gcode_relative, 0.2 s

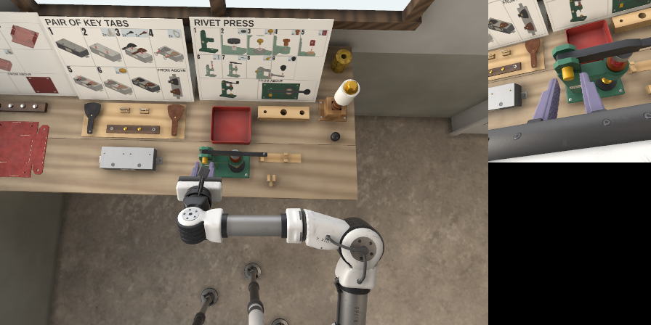R 190 633 206, 33 63 -70, 88 -47 -1, 30. Camera 230 449 1066, 8 16 -98, 89 -45 -1

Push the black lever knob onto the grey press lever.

G91 G1 X-7.0 Y-24.8 Z6.3 A0.0 B0.0 C0.0 S56.1
